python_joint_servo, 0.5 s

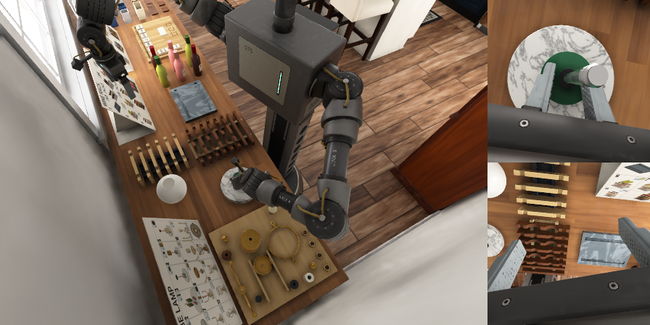R joints 139 40 -129 108 -75 33 149, 483 -344 419, 0 0 -100, 0 -100 0, 110. L joints 75 35 -109 122 -43 -8 -124, 340 91 98, -18 -50 -85, -94 33 0, 32. Torso joints 822. Base. Camera 678 430 1079, -36 -33 -87, -69 72 0
right.servo_j([2.432, 0.705, -2.258, 1.892, -1.314, 0.569, 2.609])
right.gripper.move(0.110)
left.servo_j([1.313, 0.618, -1.909, 2.123, -0.743, -0.148, -2.159])
left.gripper.move(0.032)
torso.move(0.822)
base.move(0.000, 0.000, 0.000)

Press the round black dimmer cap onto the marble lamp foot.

right.servo_j([2.432, 0.703, -2.257, 1.892, -1.314, 0.569, 2.611])
left.servo_j([1.363, 0.721, -1.893, 2.136, -0.770, -0.134, -2.084])
left.gripper.move(0.036)
